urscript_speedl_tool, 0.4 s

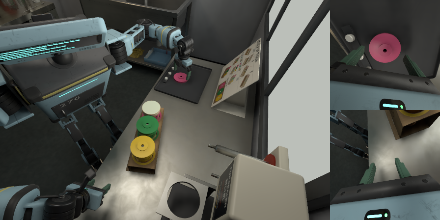R -221 678 195, 14 82 56, 97 0 -24, 55. L 131 703 904, 0 100 1, 62 1 -79, 110. Base. Camera 751, 3 77 64, 100 -3 0

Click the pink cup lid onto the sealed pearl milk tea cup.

speedl(in_tool([0.000, 0.000, 0.000, 0.00, 0.00, 0.00]), a=5) # right
rq_move(129) # right
speedl(in_tool([0.000, 0.001, 0.062, 0.00, 0.00, 0.00]), a=5) # left
rq_move(0) # left
set_base([0.000, 0.000, 0.000])
